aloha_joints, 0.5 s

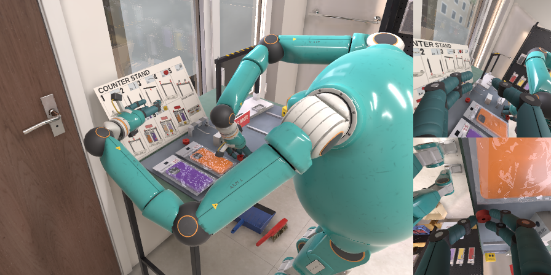R joints 108 3 -99 81 -81 90 -82, 331 55 39, 0 -45 -89, 100 -1 0, 16, tips 0 -17 145, 12 20 147, -12 13 145. L joints 32 50 12 88 -55 75 -134, 513 281 278, 33 -94 -7, -89 -33 32, 33, tips 0 26 146, 12 -25 146, -12 -25 146. Torso joints 468. Base. Camera -175 793 713, 56 -62 -55, -75 -66 -3
[0.553, 0.876, 0.202, 1.528, -0.960, 1.314, -2.335, 0.26, 0.000, 0.026, 0.146, 0.012, -0.025, 0.146, -0.012, -0.025, 0.146, 1.887, 0.057, -1.736, 1.418, -1.405, 1.575, -1.435, 0.13, 0.000, -0.017, 0.145, 0.012, 0.020, 0.147, -0.012, 0.013, 0.145, 0.468, 0.000, 0.000, 0.000]

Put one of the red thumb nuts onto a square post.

[0.553, 0.875, 0.201, 1.527, -0.960, 1.314, -2.335, 0.27, 0.000, 0.026, 0.146, 0.012, -0.025, 0.147, -0.012, -0.025, 0.147, 1.870, 0.062, -1.751, 1.426, -1.418, 1.561, -1.432, 0.16, 0.000, -0.019, 0.145, 0.012, 0.022, 0.147, -0.012, 0.016, 0.145, 0.468, 0.000, 0.000, 0.000]
